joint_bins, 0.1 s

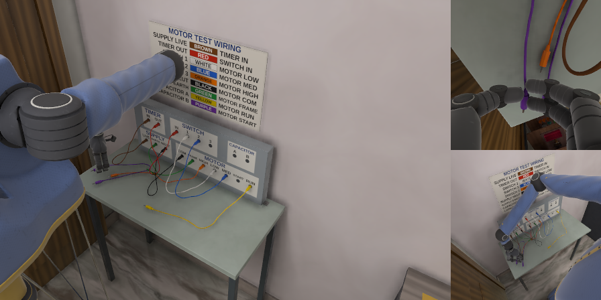R joints 83 -1 -120 93 -61 -1 -51, 566 174 42, -13 -1 -99, -58 -81 9, 2, tips 0 -15 159, 15 8 159, -15 12 161. Torso joints 911. Camera -417 -861 1178, 73 30 -61, 40 -91 3

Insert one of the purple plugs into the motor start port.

128 129 128 129 128 128 128 0 128 129 127 128 128 128 128 128 128 128
